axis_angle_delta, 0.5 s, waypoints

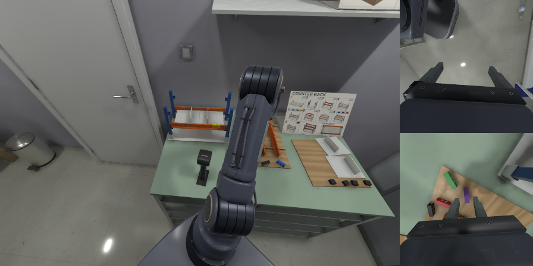R 213 -604 63, 0 0 -100, 95 -30 0, 33. L 90 441 253, 0 0 -100, -34 94 0, 110. Base. Head -45 48. Camera 26 -56 742, 47 -47 -75, -71 -71 0

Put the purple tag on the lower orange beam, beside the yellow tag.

right position: 0.0 0.0 -4.1; rotation: 0.58 0.70 0.42 0.1; gripper: 0.0
left position: 0.0 0.0 0.0
base: 0.0 0.0 0.0
head: 0.1 0.0
